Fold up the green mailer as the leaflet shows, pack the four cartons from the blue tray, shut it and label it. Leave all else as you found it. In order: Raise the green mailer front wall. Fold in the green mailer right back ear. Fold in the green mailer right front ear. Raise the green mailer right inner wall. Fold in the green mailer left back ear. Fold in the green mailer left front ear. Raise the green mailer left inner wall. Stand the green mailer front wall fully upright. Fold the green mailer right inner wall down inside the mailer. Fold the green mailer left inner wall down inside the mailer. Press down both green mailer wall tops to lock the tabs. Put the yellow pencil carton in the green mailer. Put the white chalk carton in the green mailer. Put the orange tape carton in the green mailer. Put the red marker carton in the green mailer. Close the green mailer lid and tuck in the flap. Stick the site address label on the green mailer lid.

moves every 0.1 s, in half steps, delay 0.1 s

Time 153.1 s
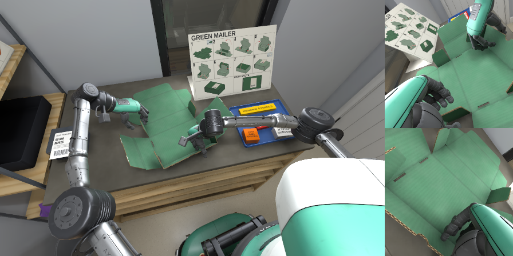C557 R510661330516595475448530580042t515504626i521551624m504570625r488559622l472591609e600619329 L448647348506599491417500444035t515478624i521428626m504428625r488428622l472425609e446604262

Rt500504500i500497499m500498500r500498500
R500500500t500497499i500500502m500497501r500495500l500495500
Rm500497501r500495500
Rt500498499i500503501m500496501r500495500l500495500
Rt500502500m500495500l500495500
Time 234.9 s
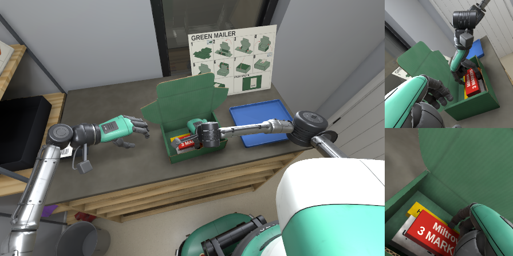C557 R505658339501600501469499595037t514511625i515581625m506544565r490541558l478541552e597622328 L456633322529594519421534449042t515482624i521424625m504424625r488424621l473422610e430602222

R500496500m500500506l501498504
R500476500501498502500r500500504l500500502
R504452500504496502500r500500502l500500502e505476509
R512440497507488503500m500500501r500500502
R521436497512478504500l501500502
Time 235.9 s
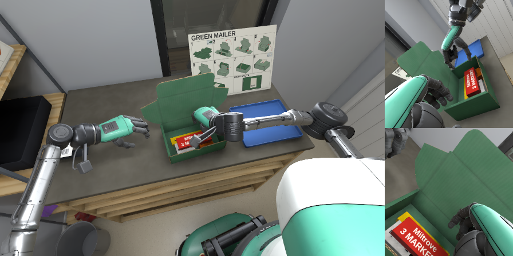C557 R511638338493599514450485585038t515510625i515582625m506544574r490540566l479539559e607614330 L457633322529594519421534449042t515482624i521424625m504424625r488424621l473422610e430602222

hold
hold
Rt500498500i501504501m500500504r500500501
Rt500491501i502511501m499503521r500498512l501498505
Rt500483500i505518500m498524542r498512541l501500526
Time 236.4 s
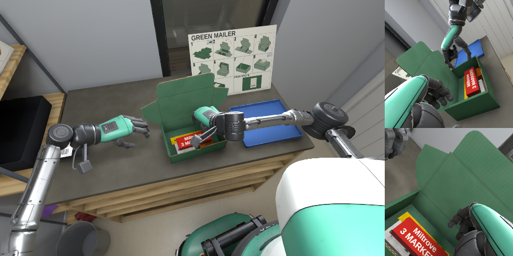C557 R511638338494599513450485586040t514509625i515585626m506543577r490540567l479539560e607614330 L456633322529594519421534449042t515482624i521424625m504424625r488424621l473422610e430602222

Rt501482498i505517498m498555543r496539552l497524546
Rt501488498i504511498m499551527r497564538l491558538
Rm500536507r500547515l493558516
Rm500516500r501523500l497535497
Rt500499500r501512498l500513495
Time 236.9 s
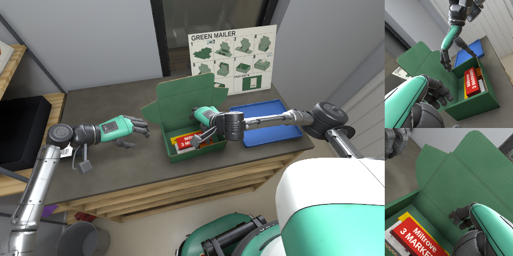C557 R511638338494599513451485586096t515489623i521604625m504601626r487598624l472594607e607614330 L456633322529594519421534449042t515482624i521424625m504424625r488424621l473422610e430602222

Rr500508498l500508496
hold
B500507494
B501520485
R496498498 B501533474
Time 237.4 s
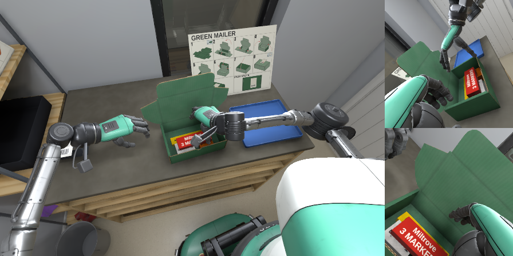C557 R511638339493599513452485586096t515488623i521605625m504606625r488607622l472604602e607614330 L457633323528594518420534450042t515482624i521424625m504424625r488424621l473422610e429602222

B502542468
B502545466
B502540470
B502529477
B501514488
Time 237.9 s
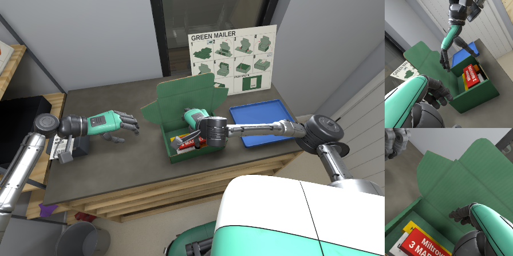C557 R501638336496599514462485591096t515488623i521605625m504606625r488607621l472604602e597614316 L445634327531594515415535460042t515482624i521424625m504424625r488424621l473422610e408602231

hold
hold
hold
hold
hold
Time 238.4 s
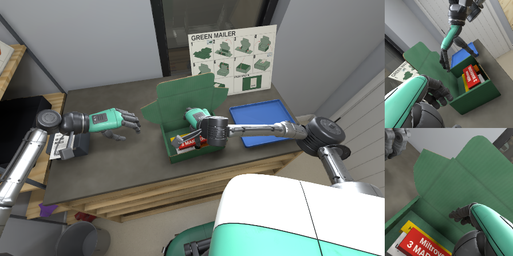C557 R503638337495599514463485592096t515488623i521605625m504606625r488607621l472604602e597614315 L447633328531594515415534460042t515482624i521424625m504424625r488424621l473422610e407602232

hold
hold
hold
hold
R516490507502486508500t500505502i500498501m500499500r500499500l500499500 L505476509506504487500
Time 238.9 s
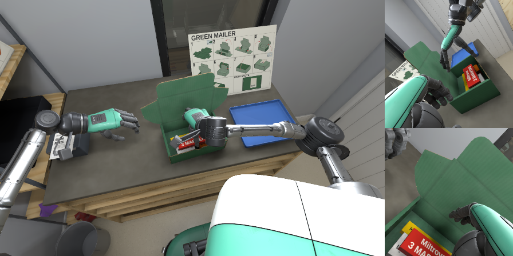C557 R503638337495599514463485592096t515488623i521605625m504606625r488607621l472604602e597614315 L447633328531594515415534460042t515482624i521424625m504424625r488424621l473422610e407602232

R534480514506474513500t500511501i500493501m500493500r500493500l500495503 L510454517511506472500
R546476519508468516500t500515501i500488501m500488500r500488500l500492504 L514444520511508468500
R545476517506468517500t500511500i500489500m500488500r500488500 L517444520511508468500
R543476516506468517500i500490499m500488500r500488500l501493503 L515444521513508467500e509522527
R541476517508468516500i500490500m500488500r500488500l500493503 L512446521513508467500e512534532
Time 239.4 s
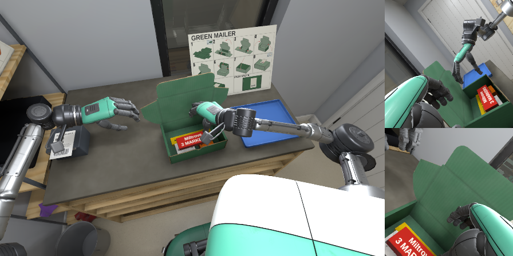C557 R511633340480597516444475579073t515504627i521591626m504593625r488593622l472596606e615615310 L451620333554582521424558469042t515482624i521424625m504424625r488424621l473422610e408604236

R542476519508468516500t499502498i500489500m500488500r500488500l500489502 L512448521513508467500e516538535
R544476518506468517500t500508500i500490500m500489500r500489500l500486501 L512452521512508469500e518536534
R544476518506468517500t500512500i500495500m500495500r500495500l500490500 L509470511507504481500e512524523
R542478519508468516500t500506500i500499500m500499500r500497500 L504490502503502493500e504510507
R541476522508468516500t500507499i500494499m500497499 L500496500
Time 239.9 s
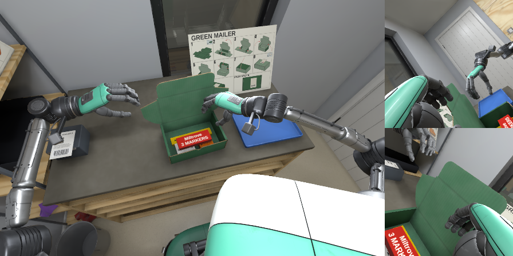C557 R522626345461591514428461557049t515513625i521577626m504578626r488578622l472579609e634612298 L454609338573565524439576480042t515482624i521424625m504424625r488424621l473422610e412612244

R541478522505470516500t500501500i500498500m500498500
R538476524506470517500t500502500i500499500m500499500r500499500
R536478525508468516500t501513498i500495499m500496499
R534478529508468516500t500502500i500501500m500499500
R532476530508466516500
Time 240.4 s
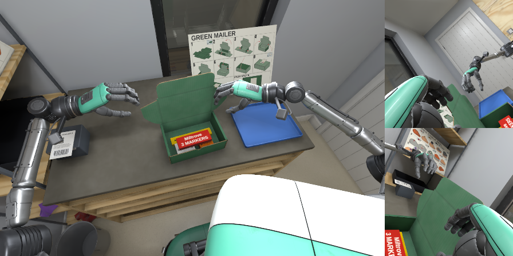C557 R533619352444582505422445530035t516523623i521572625m504574625r488576622l472579609e640614292 L454609338573564524439576480042t515482624i521424625m504424625r488424621l473422610e412612244

R529478529508466516500e475522520
R529478529508468516500m500501500
R529476532508468516500
R529478532507468515500
R527478533507468515500
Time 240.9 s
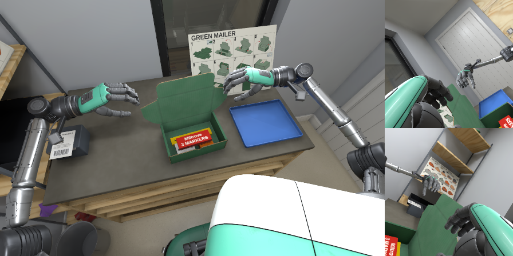C557 R540613359433574492426433505042t515518624i521575625m504576625r488576622l472579609e633619297 L454609338573564524439576480042t515482624i521424625m504424625r488424621l473422610e412612244

R527476533508468516500
R527476533508468516500
R525480529506470513500
R515488517504480507500
hold
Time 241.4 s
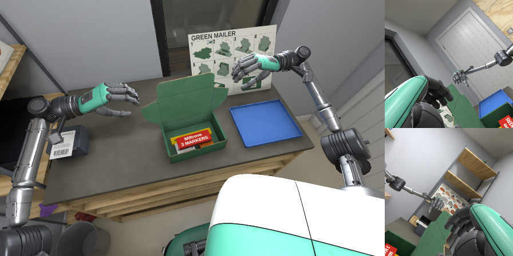C557 R547607367427564477439423481043t515518624i521575625m504576625r488576622l472579609e616618309 L454609338573564524439576480042t515482624i521424625m504424625r488424621l473422610e412612244

hold
R502498499
hold
hold
hold
L500498500
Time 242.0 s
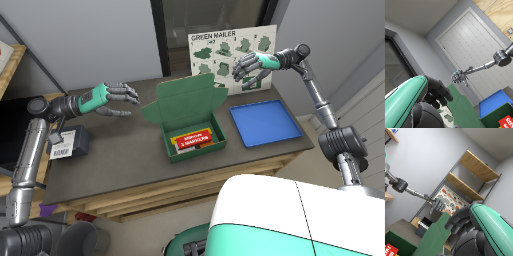C557 R547607367428565476439424479043t515518624i521575625m504576625r488576622l472579609e614616310 L454609338573564524439576480042t515482624i521424625m504424625r488424621l473422610e412612244

hold
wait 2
R490500506484502500500 L504500511487498489500e509516511
R479502512468504501500 L508502521474496481500e516530523
R474504515462506502500 L511504526469496476500e521534527
R476504514462506502500e473516505 L510502529469494476500e522534524
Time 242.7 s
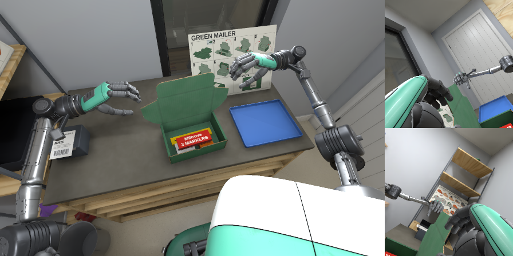C557 R544607369426559466439421496043t515518624i521575625m504576625r488576622l472579609e611617311 L456609341579559516448579467042t515482624i521424625m504424625r488424621l473422610e415617248

R477502512462504502500e468520505 L513500525469494476500e523534523
R477502512461504500500e474518504 L513500522469496476500e524534521
R477502512461506500500 L512500523469496476500e524532521
R477500512462506502500 L513500525469494476500e525532518
R474500511462506502500e480520498 L514500527471494475500e525532515
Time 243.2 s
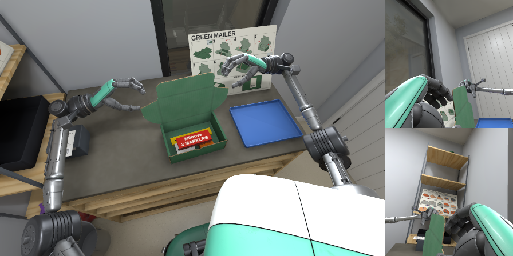C557 R538607372424544452440424524043t515518624i521575625m504576625r488576622l472579609e605620312 L459608347589544506466576445042t515482624i521424625m504424625r488424621l473422610e420624253

R470500509463504501500e480524498 L517500525472496477500e526532517
R457500498477504500500e488522496 L535498523482498485500e526530517
R442500486490502499500e491520494 L556498522491498494500
R437498477498500501500e488518496 L566496521
R440498478504500502500 L561500517504498502500
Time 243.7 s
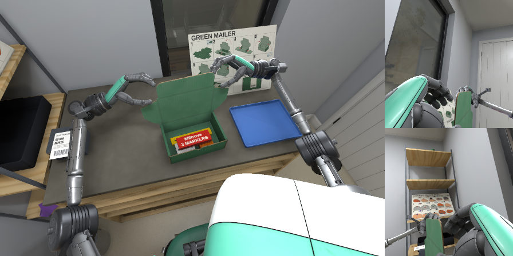C557 R524607370423532446441431542043t515518624i521575625m504576625r488576622l472579609e600626311 L471608354595532502478569431042t515482624i521424625m504424625r488424621l473422610e428632259

R462500483518502506500 L540500508518500506500
R488500488530502510500 L515500498531500509500
R502500492536500513500 L504500491537500511500
R504500491538500512500 L504500491538500512500
R504500491538500512500 L504500491538500512500
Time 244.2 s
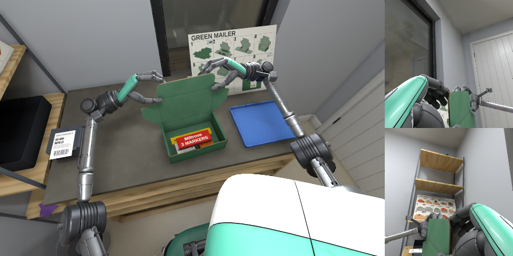C557 R520607368419537454448419526043t515518624i521576625m504576625r488576622l472579609e598629311 L476608354592538510472581448042t515482624i521424625m504424625r488424621l473422610e431634260

R504500491538500512500 L502500492538500512500
R502500492538500512500 L502500492537500511500
R502500492537500511500 L502502492537500511500
R503502489537498511500e502500499 L503502489538500512500e501502497
R504504488538498512500t498500500e503500498 L503504489538500512500t497500500
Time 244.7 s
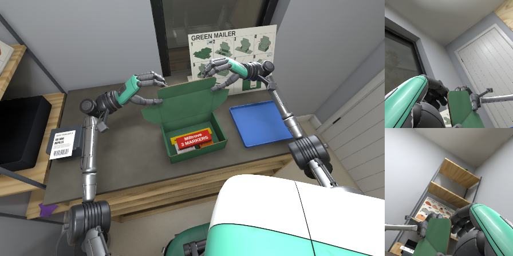C557 R520608366415542468457410496043t517518624i520577625m504576625r488576622l472579609e597630310 L477609353588542524463590478043t518482624i521423625m504424625r488424621l473422610e433636261

R504504488536500513500t497500500 L503506489538500512500t495500500i500502501
R503506489536500513500t496500500i501498500 L504506491538500512500t494501500
R503508489538498512500t496500500 L504508491536500513500
R503510489538498512500t496500500 L504512491536500513500t494502500i500503500
R501512490537500511500t496499500i502497500 L504512491538502512500t494502500i501503499
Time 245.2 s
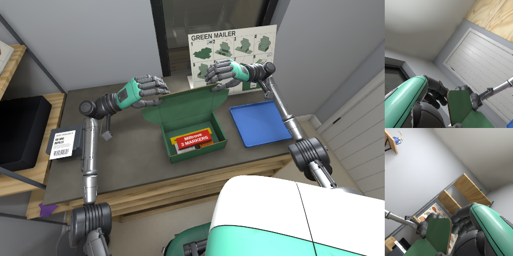C557 R521609363410540483468412464042t516519624i520577625m504576625r488576622l472579609e597632309 L477610350582541539452588509041t517480624i521423626m504424625r488424621l473422610e434638260

R501512490537500511500 L503514493538502512500t494503500i501504499
R502516492538498512500i501496500 L503516493538500512500t495504500
R504522491538498512500t497498500 L502522492538500512500e500510493
R502530492537500511500t498497500 L502532492535500512500t497505500e501510490
R502538492531500509500t499497500 L501540495530500510500t498506500e504514491
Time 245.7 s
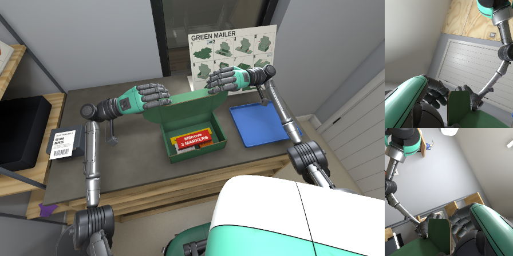C557 R522614361406533497477429434042t513519624i521576626m504576625r488576622l472579609e597636307 L478615348578533553443571540041t513480624i521424625m504424625r488424621l473422610e435642258

R499548498t500497500 L500548500e508514493
R497558507496498498500t501498500 L498558508495500499500e509514495
R496552512479500492500t502499500i500498499 L495552515477502493500t500505501
R495542515469500488500 L496544516469502491500
R497524511477500493500t501501500 L497524511478500495500
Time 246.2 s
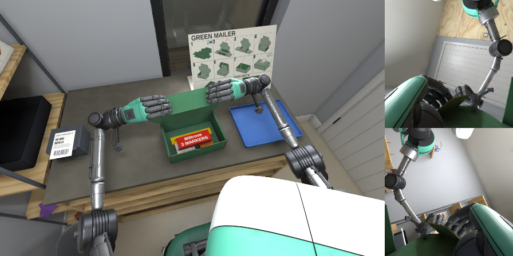C557 R522625362406534496477427436044t514517624i521575625m504576625r488576622l472579609e596638306 L478626349579534552444573538043t513482625i521425625m504424625r488424621l473422610e437644257

Lt500503500
R500502500499500498500 Lt501502500
Ri500501500 Li499500500
R501498502503500501500t500497500i500505500m500502500r500502500l500503500 L498500501501500502500t501502500i499496500m500498500r500497500l500497500
R512484500514500503500t500491500i500510501m500509500r500508500l500508500e513494502 L491486494512500504500t501506500i499489500m500491500r500491500l500492500
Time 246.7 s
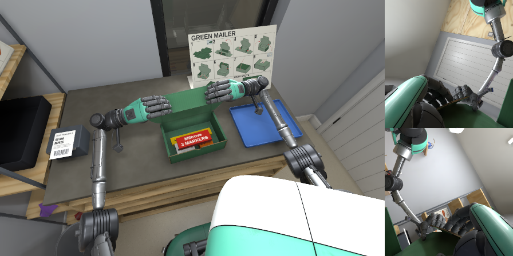C557 R522627363407535493475424440044t515517624i521576625m504577625r488578622l472580609e595638306 L478628349579536550445576534047t514486625i521425625m504423625r488422621l473421610e437644257

R526468501524500509500t500486500i500514501m500515500r500512500l500512499e521490504 L479468485523500507500t501511500i500482500m500485500r500485500l500488499
R548454506521500508500t500484500i500517500m500518500r500517500l500513497e525480506 L456454477523500507500t500515499i500479498m500481499r500483500l500487497
R568450515512500504500t500486500i500516499m500513500r500514500l500510497 L435450474514500503500t499517499i500482499r500487500l500489496
R583458529502500499500t500490500i500512499l500507497 L416458473500500500500t499514499i500494500m500494500l499493497
R582472535492500495500i500503500 L415474479490500499500t499510499i500502501r500498500
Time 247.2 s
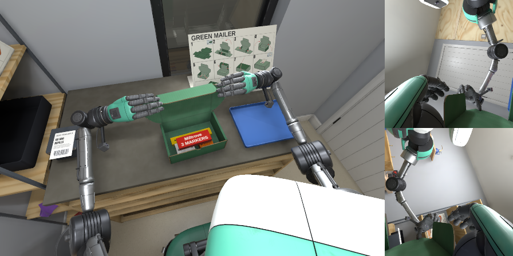C557 R536616366405532498478431431088t515496625i521602625m504598625r487598622l472598606e601632308 L464617344578532554442569543091t516506625i521397625m504401625r488401622l473403606e431640255

R545482529490502483500i500497501 L449482496482498509500
R501488518490504471500 L487486513475496517500t500498500
R481488511491506466500t500501500i500498500 L507486519474494523500t500495501e481460511
R480486510493506465500 L511488522475494524500
R481486511494506464500 L511488522475494524500t500498500i500501500
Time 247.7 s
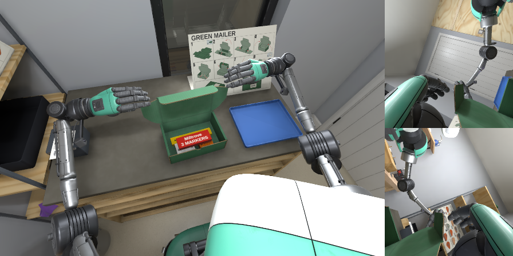C557 R540614371414551498462432437088t515495625i521598626m504599625r487599622l473595607e602624312 L458615345571551549432568528090t515506624i521401625m504402625r488401622l472402606e427633257

R479488512494506466500 L511488522474494523500
R477490512492508467500 L513490522472494524500t500499500
R472492508492508467500 L519492524473492521500
R457500495489508478500 L536498520478492511500
R449506484487508489500e498512497 L549506515485492502500
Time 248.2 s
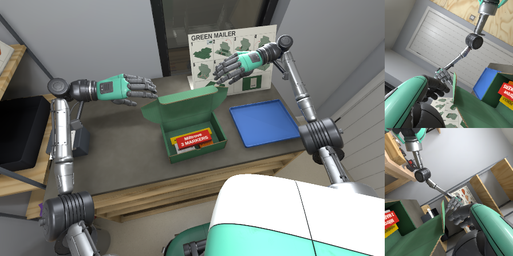C557 R534612374433574498439443445088t515495625i521598625m504599625r487599622l473595607e598614315 L461613351555574537418557508087t515505624i520402625m504402625r488401622l472402606e427622263

R466508486 L537508508492494498500
L514502503
R499498498
hold
hold
hold
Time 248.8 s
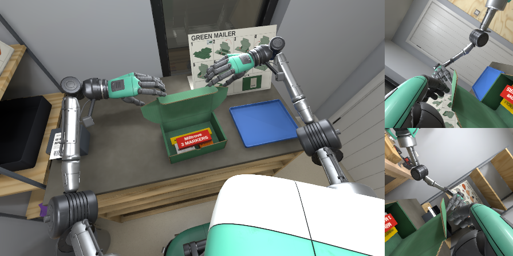C557 R528613371435576496436442450088t515495625i521598625m504599625r488599622l473595607e598615315 L467615353555576535418558502087t515504625i520402625m504402625r488401622l472402606e428623265

R500516500497502499500 L500514500499498498500
R501532502497504499500 L501530502497496499500
R499538503496506500500 L501538502496496498500
R499534503i500499500 L501534502496498498500
R498524501497502499500 L501524502i501501500
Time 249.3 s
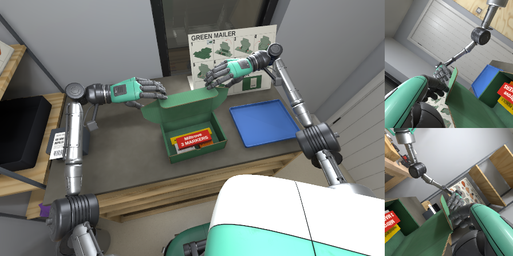C557 R528619372435576496435441453089t515495625i521601625m504599625r487599622l473595607e599619314 L467620353555576535419559499088t515504624i520400625m504402625r488401622l472402606e428626263

R498512501i500496501 Li501503501
Ri500495501m500498500
R497506502501500497500 Li501504501
R497506502i499494501m501497500 Lm500502500
Rt501501500 Li501504501
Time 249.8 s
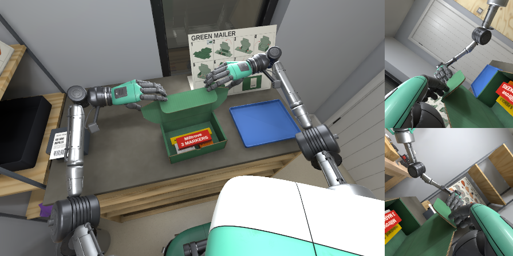C557 R528621372434575495435440454090t515495624i521600625m504600625r487599622l473595607e599620314 L467622353556575535420560499089t515504624i521400625m504401625r488401622l472402606e429627263

Ri499494502m501497501 L503506501498498501500i501504501
R501506497492508495500 L505506497491492501500i500505501e488502484
R501506490483518491500i500493502m501496501 L506506491482482497500
R501508486478524490500i500494501 L509506488476478496500m500502501
R500508484476524491500 L510506485475476494500
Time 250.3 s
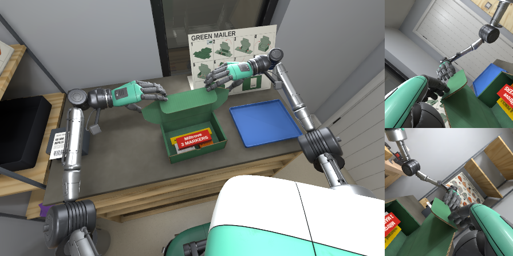C557 R528620370436577494429438467088t514496624i521597626m504599625r488599622l473595607e604624311 L468622351555577533423561484088t514505624i521403626m504401625r488401622l472402606e425628258

R499508482474524492500m500496501 L512506486476476491500m500503501
R496508481473524493500t502500500i499497500 L515506486477478488500t502500500
R494510483472522496500t504500500m499495501e537514480 L517508490476480487500t503500500i501501500
R491510485473520498500i499499500 L518508491475480485500t504500500m500504501
R486512485472520500500t505500501i499500500 L522508494477480481500t505499501i500499500
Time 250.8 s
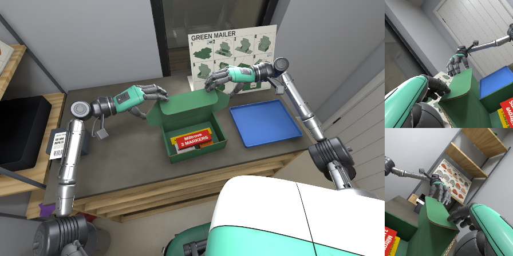C557 R528620365436576489424435497086t512495624i521595626m504599625r488599622l473595607e613628306 L472622348558576528436564457088t512506624i522404626m504401625r488401622l472402606e421631250

R483512484471520506500t506501501i499501500 L523510495482480478500t506499501
R482514485474518511500 L522512498487482475500t506498501i499499500
R480516486478516518500t505502500i498500500 L523514500493484474500m501501500
R484518482488510523500m500502499 L525516494504490472500t503497500i499500500m500499499e510538470
R488522477498504527500m500503499 L522518487515498475500m500498499e519546470
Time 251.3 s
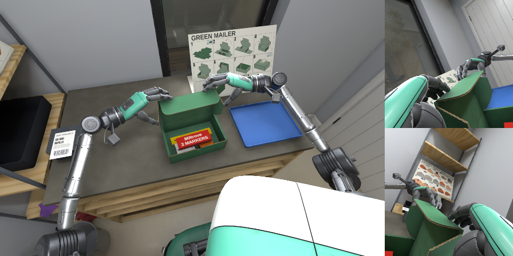C557 R524622361426565484433428519086t516496624i521599625m504595626r488599622l473596607e617634301 L477623347569566531457571444087t516505625i522401625m504404626r488401622l472402606e421636244

R494518483500502519500 L514516489514500485500i499501500
R495510491500500507500t501500500m500502500
Lt501500500m500499500
Ri500496501 Lt500501500
Rt500500501 Lt499501500i499503500
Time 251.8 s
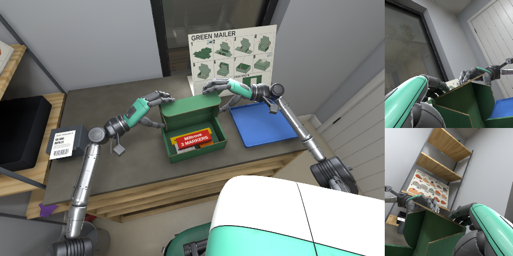C557 R523623358419556486442421520088t517496624i520600625m504598625r488599622l473596607e617641296 L479624345574557536464579450087t517504624i521401625m504402625r488401622l472402606e424643239

Ri501495501 L503504501i499503501
R501510486508492505500t499500500 L506508487509508499500
R506516468515482514500i500495501 L508514467521518497500t499500500
R510522459520474518500t499501500i500495501 L511520461527524498500i500503501
R511526461522472517500 L511524463527528498500t500499501
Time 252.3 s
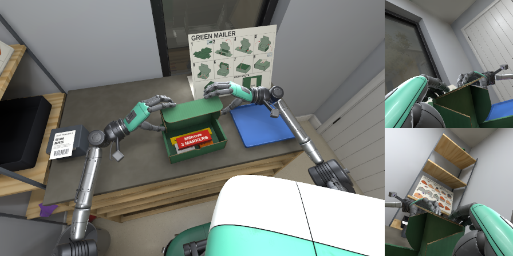C557 R524625354416552483446416509089t515494624i521599625m504598625r488599622l473596607e616644294 L480626340578552535461584461088t515505624i520401626m504402625r488401622l472402606e426646238

R510528466523470514500 L510526466528530500500i500503500
R509528469522470513500t501503501 L509528469526530501500
R510522470516480504500 L507522470516518507500t501497501i500501500
R511514472511496491500 L509514472504504514500
R512502474506512480500e551490481 L509504472495490519500t502497500
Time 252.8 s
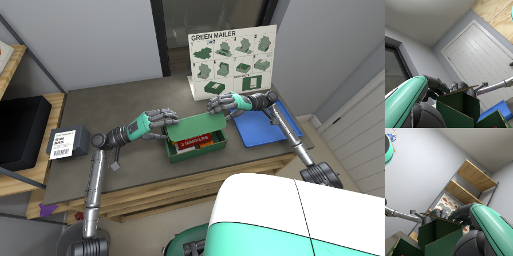C557 R528632345417551475453414482088t514495625i521597625m504598625r488599622l473596607e613648293 L483633331581551528451586486087t514505625i521404626m504402625r488401622l472402606e430651237

R512496477503522475500t502503500e566482474 L507496473488480523500t502500500i500499500r500501500e456472450
R510494478502524473500 L506494475484474524500t501497501i500501500m500502500r500506500l500504502e449460447
R510494478502526473500i501498501 L506494475484474524500t500501500i500498500m500501500r500500499l500499499
R510496478501524471500t500499500i501499500 L504498476484476524500r500498500
R510498478500522469500t499498500i501500500m501499500 L504498476485478525500t500501499
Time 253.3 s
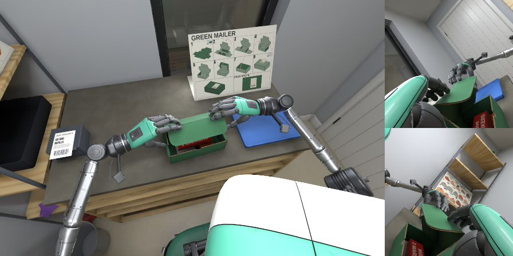C557 R531631340430571493430429493085t516497625i521595626m503599625r488599622l473596606e630641286 L483632325561571536439571464088t515504625i521402626m504401625r488402621l473405607e418640225

R512504477503514466500i500502500 L506504475483486529500
R513508478503504466500i499503500 L506510475481496530500
R510508485502500476500m501498500 L501510483485500521500
Rm501497500
hold
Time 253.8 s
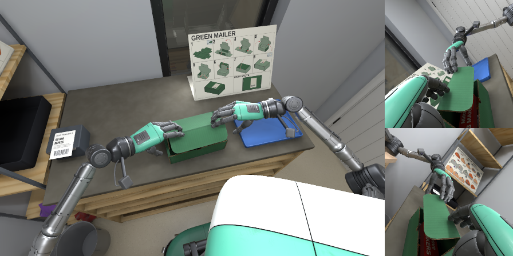C557 R534634335448585498415448497088t515496625i521598626m504600625r488599622l473596606e637632286 L484634320543585529429552452088t515505624i521401626m504400625r488401622l473405607e412629223

L500500500m500503501
R500498500499500498500 L499500503
R498494497498510492500m500497501 L490500534499506503500
R497488490496522486500 L476504573497512507500m500503500
R494486487494530483500 L471514599496518509500m500501500
R494484487494532483500 L471530606496522512500i500501500m500499500
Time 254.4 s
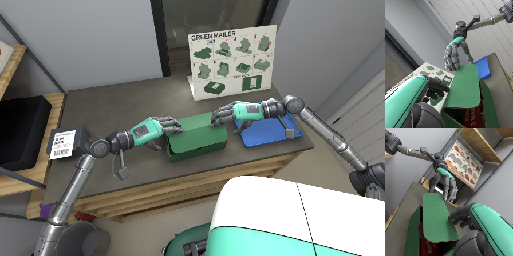C557 R533632334454589502411454508087t515496625i521598626m504597626r488599622l472596606e640626286 L480635330543587525425549456087t515505624i521401626m504403626r488401622l473405607e417634238

R494484487496532481500m500499500 L470536605496524512500
R493482485496530481500 L470538605497522511500
R494482487494530483500 L478538595497520511500
R493486488495528484500m500500499 L486542585496518509500
R489490490493528485500 L506550564498514508500
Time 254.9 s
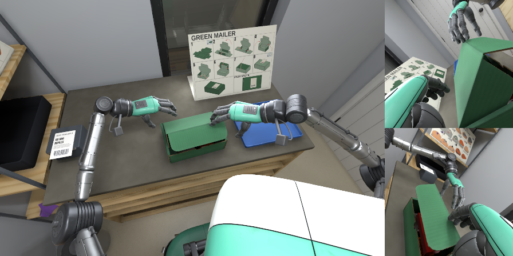C557 R533628331470595508411469533087t515496625i521598626m504597626r488599622l472597606e640621289 L473645354539591513414541470087t515505624i521402626m504402626r488401622l473405607e431630263

R480494494492530484500m500501500 L531562535
R470498497491532485500 L543562509
R461506500489532486500 L543552493e503530489
R453508503489532486500m500501500 L532532490
R452512506488532484500i500502499 L513514494
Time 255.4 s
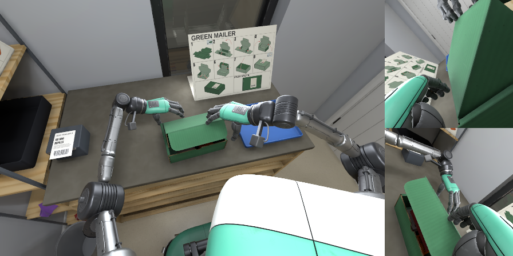C557 R526628330487599507423485562087t515496625i521597626m504598625r488599622l472597606e624622303 L482660361536593510411537475087t515505624i521402626m504402626r488401622l473405607e441631272

R455510506488532484500 L502504499
R455508504488532484500i501500499
R458512504490528487500e428484532
R466518509494524490500m500499500
R476526514500516496500
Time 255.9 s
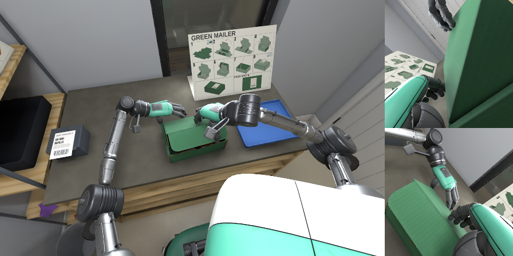C557 R515631332500600498443502582088t515496625i521599625m504599625r488599622l472597606e604619313 L483661361536593510411538475087t515505624i521402626m504402626r488401622l473405607e441631271

R485532521507506503500i500499501
R491532524508500505500 Li501500499
R493530527
R493530523502500503500i500497501
R495534515507500508500t500503500
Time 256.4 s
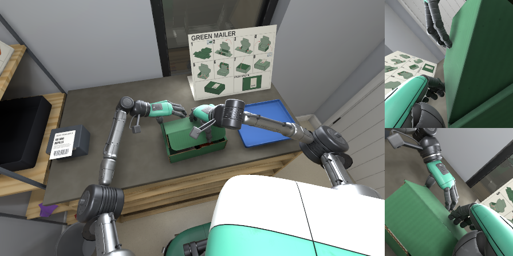C557 R511638338499600502447498585091t515493624i521600625m504598625r488599622l472597606e604622312 L483661361536593510411538475087t515505624i521403625m504402626r488401622l473405607e441631271

R502536503516498511500
R508538493524498516500t501505501i500497501 Li501499500
R505530490521498515500t501505501
R503518493510498508500t501505501i500496500
Rt501505501
